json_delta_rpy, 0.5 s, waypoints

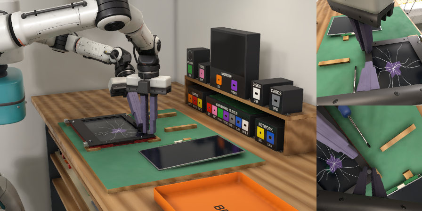R 497 -85 39, 0 0 -100, 77 -63 0, 13. L 487 -12 43, 7 -70 -71, -99 -10 0, 0. Base. Camera 112 -1463 489, 28 93 -25, 96 -29 -2

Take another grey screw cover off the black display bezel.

{"right": {"position": {"x": -0.1, "y": -0.4, "z": 7.0}, "rotation": {"roll": 0.1, "pitch": -0.1, "yaw": 0.1}, "grip": 0.00}, "left": {"position": {"x": 0.2, "y": -2.4, "z": -7.1}, "rotation": {"roll": 0.3, "pitch": -0.1, "yaw": 0.6}}, "base": {"forward": 0.3, "left": 0.0, "turn_left": -0.1}}
